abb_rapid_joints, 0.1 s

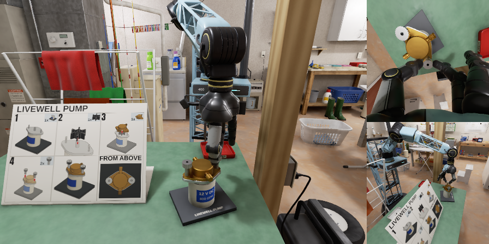R joints 17 58 43 66 -38 69 -147, 902 67 1035, 0 0 -100, -99 14 0, 21, tips 0 -24 175, 30 95 176, 0 21 178, -30 95 176. Torso joints 564. Base. Camera 1400 73 1316, -92 -18 -36, -19 98 -1
MoveAbsJ [16.7,57.8,43.0,66.4,-37.9,69.3,-146.6], vmax, fine, tool0;
g_MoveTo 21.3;
Set_thumb [0.0,-23.5,175.3];
Set_index [30.3,95.1,176.3];
Set_middle [0.0,21.1,177.6];
Set_ring [-30.3,95.2,176.3];
Set_torso [564.3];
Set_base [0.0,0.0,0.0];

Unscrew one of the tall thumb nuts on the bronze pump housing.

MoveAbsJ [17.6,58.3,44.8,66.8,-40.0,69.3,-149.9], vmax, fine, tool0;
g_MoveTo 22.2;
Set_thumb [0.0,-24.5,175.3];
Set_index [30.3,94.7,176.5];
Set_middle [0.0,21.8,177.5];
Set_ring [-30.3,94.8,176.5];
Set_base [-0.2,0.0,0.0];
